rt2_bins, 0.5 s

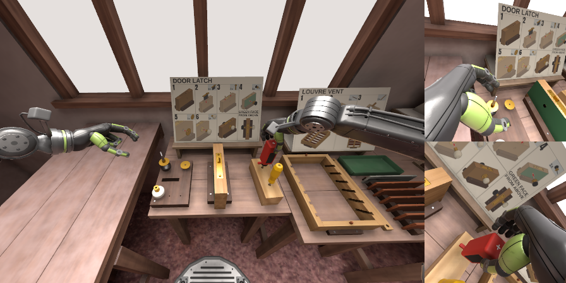R 484 -218 218, 3 -9 -100, 96 27 0, 56, tips 15 11 124, 21 82 125, 4 83 125, -13 82 122, -28 84 109. L 431 271 264, 3 -76 -65, -100 -3 -1, 58, tips 14 -10 124, 24 -83 125, 7 -84 126, -10 -40 66, -21 -39 59. Base. Head 0 43. Camera 105 1 592, 72 0 -69, 0 -100 0

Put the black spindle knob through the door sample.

0 125 143 178 128 128 128 104 128 128 128 128 128 128 128 128 128 128 128 128 128 128 128 128 128 128 128 128 128 100 128 128 128 128 128 128 128 128 128 128 128 128 128 128 128 128 128 128 128 128
